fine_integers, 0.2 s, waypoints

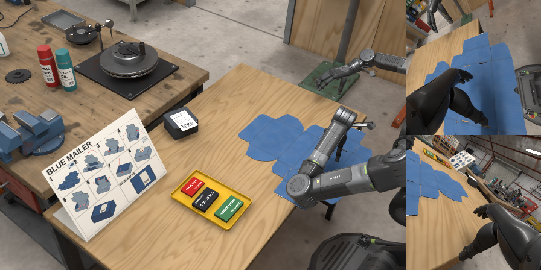R 536 -354 873, 19 31 -93, 56 74 36, 96, tips 15 -12 123, 21 105 124, 4 106 125, -13 107 122, -28 104 102. L 305 15 890, -14 22 -97, -51 82 26, 96, tips 15 12 123, 21 -105 124, 4 -106 125, -13 -107 122, -28 -104 102. Base. Camera -102 1275 2093, 49 -55 -68, -75 -66 0
53596,-35411,87283,9471,28523,5487,9600,1507,-1233,12297,2108,10547,12394,410,10610,12525,-1251,10674,12161,-2813,10441,10219,30462,1549,89020,8360,-29208,-3825,9600,1507,1231,12298,2100,-10542,12396,419,-10615,12525,-1251,-10689,12155,-2811,-10438,10221,0,0,0

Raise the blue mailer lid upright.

53183,-35476,87525,9458,28481,5517,9600,1492,-1200,12307,2112,10562,12425,413,10568,12506,-1256,10666,12164,-2815,10434,10224,30037,1514,89244,8369,-29270,-3804,9600,1512,1200,12309,2107,-10565,12424,423,-10594,12508,-1251,-10690,12154,-2811,-10438,10221,-3631,-1673,702
